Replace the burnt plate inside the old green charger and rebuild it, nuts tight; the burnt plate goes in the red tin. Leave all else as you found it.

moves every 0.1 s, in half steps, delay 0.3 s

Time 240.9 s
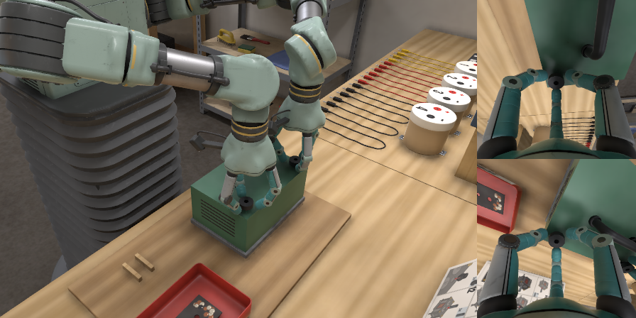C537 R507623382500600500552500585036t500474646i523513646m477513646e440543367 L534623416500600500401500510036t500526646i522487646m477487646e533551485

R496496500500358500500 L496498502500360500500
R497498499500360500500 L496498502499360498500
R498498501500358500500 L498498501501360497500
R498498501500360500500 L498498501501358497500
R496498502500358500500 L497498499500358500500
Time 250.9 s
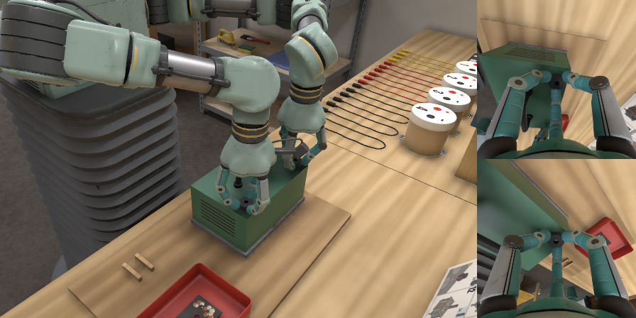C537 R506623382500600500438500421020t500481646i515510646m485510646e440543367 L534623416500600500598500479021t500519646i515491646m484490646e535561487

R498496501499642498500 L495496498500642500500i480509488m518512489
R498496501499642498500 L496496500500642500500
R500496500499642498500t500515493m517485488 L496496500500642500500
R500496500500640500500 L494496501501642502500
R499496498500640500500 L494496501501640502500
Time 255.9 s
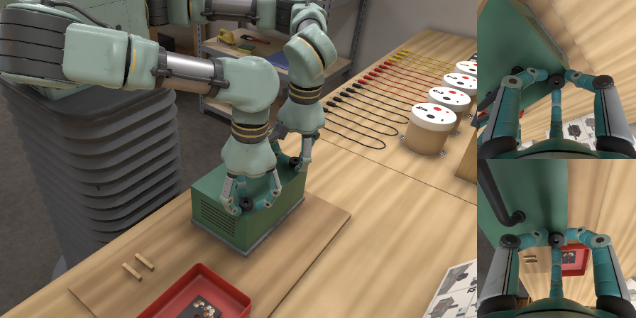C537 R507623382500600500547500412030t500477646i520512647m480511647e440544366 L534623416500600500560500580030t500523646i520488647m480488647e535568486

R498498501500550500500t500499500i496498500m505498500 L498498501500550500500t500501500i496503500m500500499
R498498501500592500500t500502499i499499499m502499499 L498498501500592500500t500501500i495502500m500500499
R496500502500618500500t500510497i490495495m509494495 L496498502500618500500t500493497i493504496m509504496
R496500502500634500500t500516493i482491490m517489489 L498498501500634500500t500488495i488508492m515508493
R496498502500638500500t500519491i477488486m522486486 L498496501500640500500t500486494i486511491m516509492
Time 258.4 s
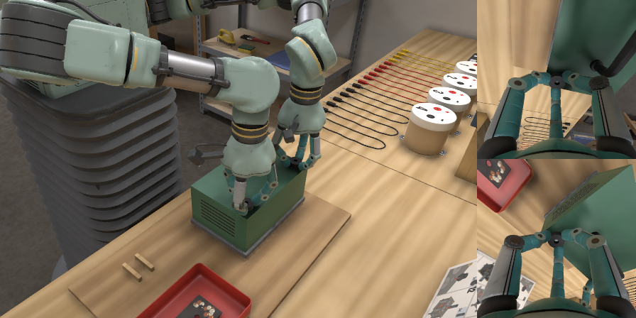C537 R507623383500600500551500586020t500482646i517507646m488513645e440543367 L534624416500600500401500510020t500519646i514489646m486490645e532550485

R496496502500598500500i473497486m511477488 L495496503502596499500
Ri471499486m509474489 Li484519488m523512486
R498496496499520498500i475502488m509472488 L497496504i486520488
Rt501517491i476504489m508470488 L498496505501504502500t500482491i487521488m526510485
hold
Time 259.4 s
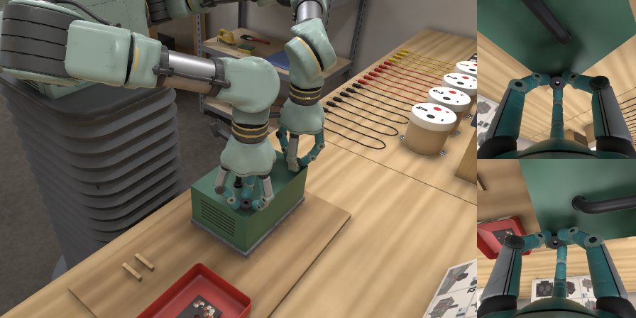C537 R506624383500600500598500519019t500482646i515502644m492517645e441543367 L533623415500600500442500581021t500519646i511487646m482493646e532548484

R497496495499498498500t500505498i494500498m504494498 L497496504500496500500t500495498i496506497m507502497
R497494495499492498500t500499500i501500500m499500500 L497496504500492500500t500501500i501500500m499500500
R497492495500482500500t500498500i501501500m498501500 L497494504502482499500t500502500i502499500m498499500
R498484496500472500500t500497500i502502500m496500500 L497484504502472499500t500503500i503499500m498499500
R498448496500464500500t500496500i502502500m496501500 L497448504500462500500t500504500i503499500m497498500
R490410498499458498500t500490500i507509500m487503501 L498410508500458500500t500508500i511498500m493495500
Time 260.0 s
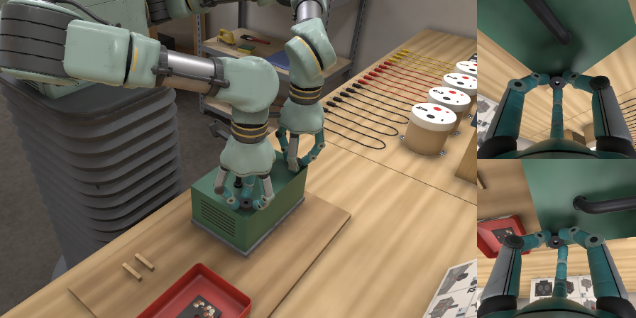C537 R506623383500600500598500521022t500480646i517503645m492519645e440543367 L533623416500600500439500580024t500521646i513486646m481492647e532548484

R464392497500454500500t500493500i508510501m487499501 L495392532500454500500i511499500m494495500
R432402496500452500500t500495500i506508501m489497501 L491402564500454500500m496496500
R404422490500452500500m494496501 L488422595500452500500i504500500e508464591
R387436488500452500500 L488436613500454500500i501501500e510474608
R378442488500454500500m498498500 L487442620500452500500m500499500
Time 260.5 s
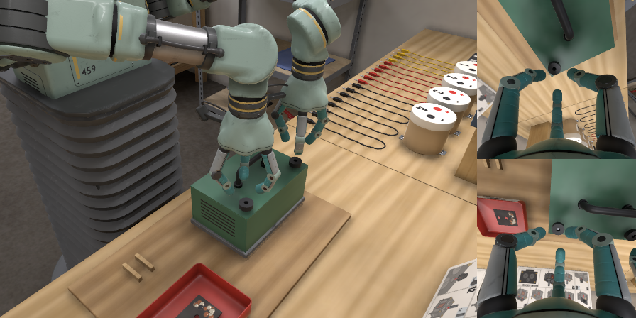C537 R502608382500600500586500551042t500471646i525513646m477518646e434533366 L533608420500600500417500556042t500529646i525484647m474486647e531538490

R381446489501456502500i500501500 L487446616500456500500
R414462492501470502500 L490462583502468499500
R454480495501484502500
L497494511
hold
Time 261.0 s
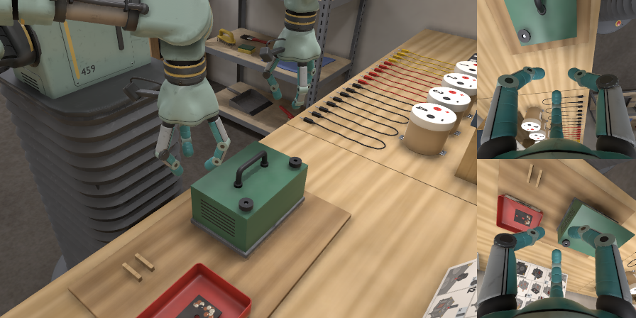C537 R479596379501600500565499576043t500470646i526514646m474515646e412523357 L531596444501600499404501527044t500530646i526485647m474485647e531533515

hold
hold
hold
R495496503
R496496502
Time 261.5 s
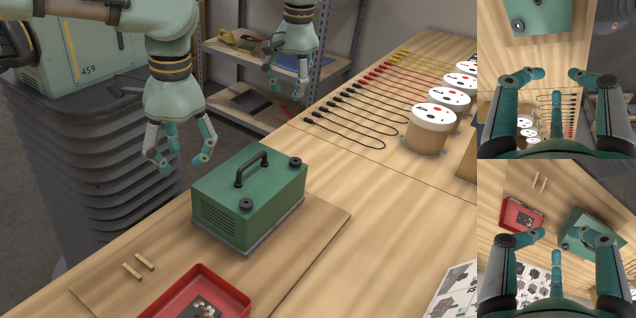C537 R478595379500600500564500577044t500470646i526515646m474515646e411523357 L531595445500600500403500525044t500530646i526485647m474485647e531533515

L498498501
hold
hold
R496498502
hold
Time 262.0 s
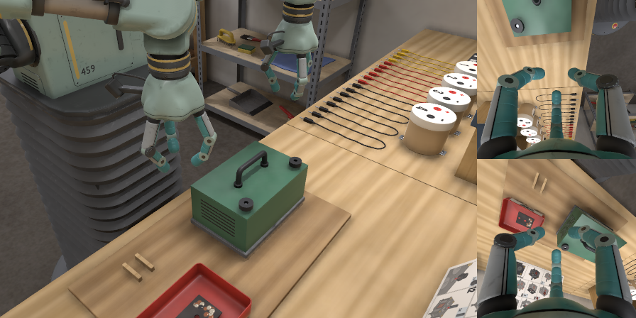C537 R477595379500600500564500577044t500470646i526515646m474515646e411523357 L531595445500600500403500525044t500530646i526485647m474485647e531533515

hold
hold
hold
hold
hold
hold
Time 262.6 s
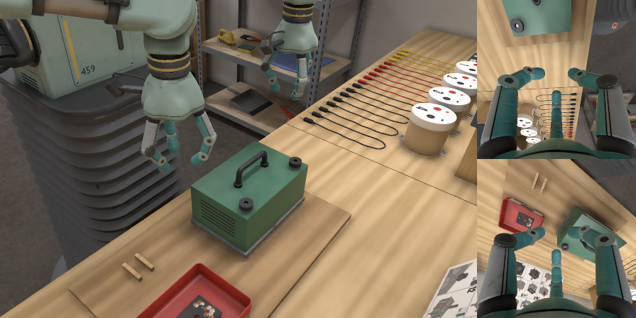C537 R477595379500600500564500577044t500470646i526515646m474515646e411523357 L531595445501600500403500525044t500530646i526485647m474485647e531533515

hold
hold
hold
hold
hold
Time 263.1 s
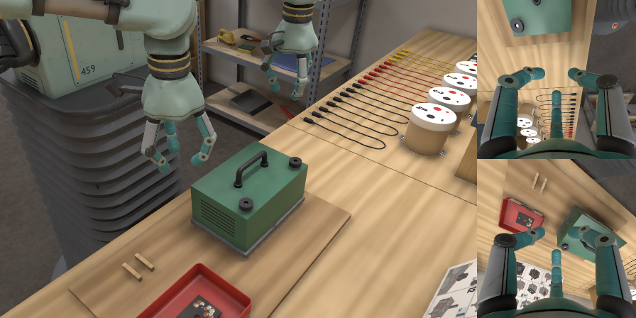C537 R477595379500600500564500577044t500470646i526515646m474515646e411523357 L531595445501600500403500525044t500530646i526485647m474485647e531533515

done
